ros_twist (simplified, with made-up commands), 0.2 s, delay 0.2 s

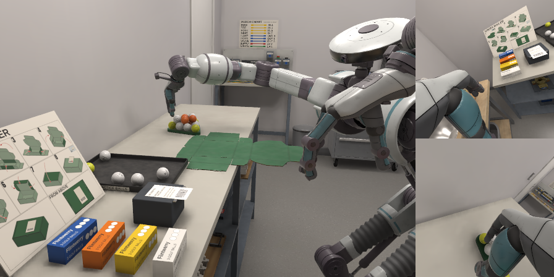R 730 -690 127, 1 0 -100, 7 -100 0, 30, tips 21 23 153, 21 93 155, 9 54 93. L 518 521 277, 0 0 -100, -100 0 0, 119, tips 21 14 152, 30 -130 154, 6 -130 154. Base. Camera 862 1070 494, -17 -95 -28, -98 18 1

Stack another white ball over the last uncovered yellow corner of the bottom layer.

right_twist: {linear: {x: 0.088, y: 0.229, z: -0.002}, angular: {x: 0.01, y: 0.01, z: 0.25}}
right_gripper: {position: 0.030}
right_thumb: {thumb_x: 0.000, thumb_y: 0.000, thumb_z: 0.000}
right_index: {index_x: 0.000, index_y: 0.000, index_z: 0.000}
right_middle: {middle_x: 0.000, middle_y: 0.000, middle_z: 0.000}
left_twist: {linear: {x: 0.000, y: 0.000, z: 0.000}, angular: {x: 0.00, y: 0.00, z: 0.00}}
left_gripper: {position: 0.119}
left_thumb: {thumb_x: 0.000, thumb_y: 0.000, thumb_z: 0.000}
left_index: {index_x: 0.000, index_y: 0.000, index_z: 0.000}
left_middle: {middle_x: 0.000, middle_y: 0.000, middle_z: 0.000}
cmd_vel: {linear: {x: 0.000, y: 0.000}, angular: {z: 0.00}}
